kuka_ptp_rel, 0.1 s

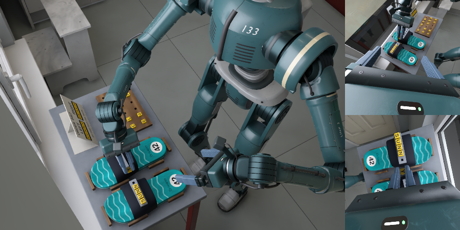R joints 46 10 -45 76 -125 80 -36, 538 13 116, 11 48 -87, 98 -22 0, 14. L joints 23 52 -8 119 93 -77 131, 439 200 293, 31 -72 -62, -95 -19 -26, 110. Torso joints 466. Base. Camera 772 495 1179, -37 -43 -83, -77 64 1

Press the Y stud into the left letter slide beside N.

R: PTP_REL {A1 0.19, A2 -0.60, A3 -0.27, A4 -0.97, A5 -0.18, A6 -0.48, A7 -0.15}
R: GRIP(0.3)
L: PTP_REL {A1 -0.04, A2 0.01, A3 0.04, A4 -0.04, A5 0.04, A6 0.01, A7 -0.07}
